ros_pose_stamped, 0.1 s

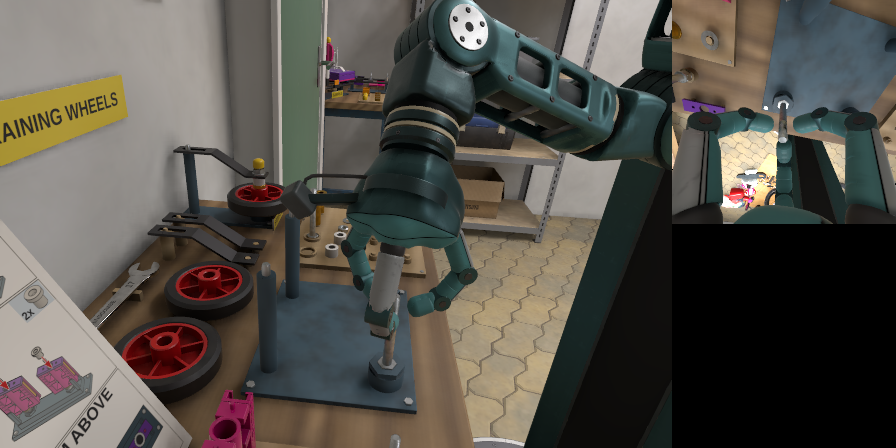R 396 -39 77, 0 0 -100, -77 -64 0, 27, tips 0 -22 136, 19 11 136, -19 11 137. Base. Camera 615 217 329, -46 -78 -43, -87 49 4
pose: {position: {x: 0.3960, y: -0.0390, z: 0.0771}, orientation: {x: 0.904, y: -0.427, z: 0.000, w: 0.001}}
gripper: {position: 0.0269}
thumb: {thumb_x: 0.0000, thumb_y: -0.0221, thumb_z: 0.1360}
index: {index_x: 0.0185, index_y: 0.0107, index_z: 0.1360}
middle: {middle_x: -0.0189, middle_y: 0.0109, middle_z: 0.1367}
base: {forward: 0.0000, left: 0.0000, turn_left: 0.000}

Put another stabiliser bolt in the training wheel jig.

pose: {position: {x: 0.3960, y: -0.0390, z: 0.0831}, orientation: {x: 0.904, y: -0.427, z: 0.000, w: 0.000}}
gripper: {position: 0.0270}
thumb: {thumb_x: 0.0000, thumb_y: -0.0220, thumb_z: 0.1360}
index: {index_x: 0.0185, index_y: 0.0110, index_z: 0.1359}
middle: {middle_x: -0.0191, middle_y: 0.0108, middle_z: 0.1366}
base: {forward: 0.0002, left: 0.0000, turn_left: 0.000}
